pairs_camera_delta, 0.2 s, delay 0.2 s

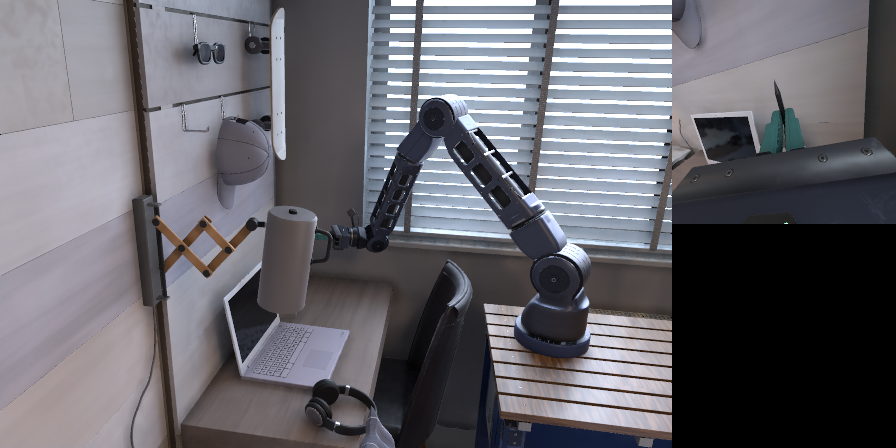R -82 38 1811, -98 -5 -18, -16 -30 94, 6. Camera 1612, 1 -95 -31

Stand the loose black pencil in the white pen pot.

position x=-62 y=+40 z=+2 rotation rx=+0.0 ry=+0.1 rz=-0.1 grip=-6
